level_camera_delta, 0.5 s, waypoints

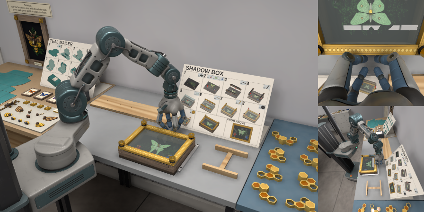R 25 797 1239, 0 100 0, -28 0 96, 31, tips 0 -25 158, 25 0 158, 0 25 157, -25 0 157. Base. Camera 846, -2 48 88, 100 4 0

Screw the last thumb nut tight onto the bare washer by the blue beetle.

R498456497500500500499t500501500i500500500m500500500r500500500
